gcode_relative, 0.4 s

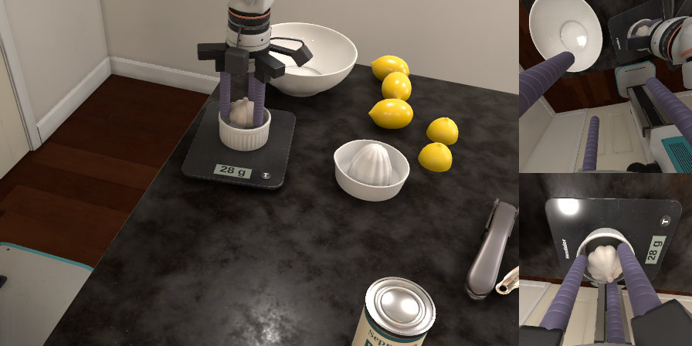R 613 147 75, 0 0 -100, 82 -57 0, 53. L 579 282 298, 0 0 -100, 0 -100 0, 116. Camera 821 -586 602, -17 73 -66, 96 28 6

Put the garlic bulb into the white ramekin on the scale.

T1 G91 G1 X0.0 Y-0.8 Z-0.4 A0.0 B0.0 C0.0 S63.2
